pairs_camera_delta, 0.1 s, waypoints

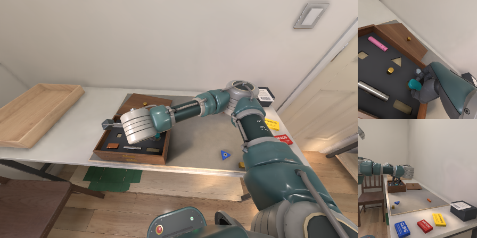R -103 66 510, 1 65 76, 8 -75 65, 12, tips 14 28 124, 15 66 125, 6 45 63, -10 43 56, -22 42 51. Base. Head -14 49. Camera 515, 0 -66 -76

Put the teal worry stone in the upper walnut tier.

position x=-1 y=-1 z=+0 rotation rx=-0.1 ry=-0.2 rz=-0.2 grip=-12 thumb thumb_x=+1 thumb_y=+16 thumb_z=-5 index index_x=+2 index_y=-15 index_z=-5 middle middle_x=+0 middle_y=+0 middle_z=+1 ring ring_x=+0 ring_y=-1 ring_z=+0 little little_x=+1 little_y=+0 little_z=+0 | base forward=+0 left=+0 turn_left=+0.0 | head pan=+0.1 tilt=+0.0
